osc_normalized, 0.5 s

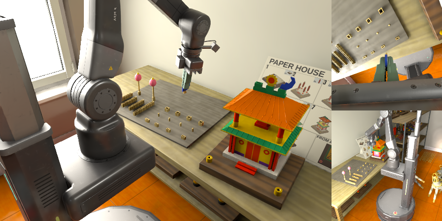R 401 -48 241, -1 15 -99, -41 -90 -14, 3. Base. Camera -261 -605 651, 61 61 -52, 70 -72 -2

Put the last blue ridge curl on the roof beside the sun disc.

[0.059, -0.241, 0.239, -0.130, -0.064, 0.538, 0.99, 0.000, 0.000, 0.000]
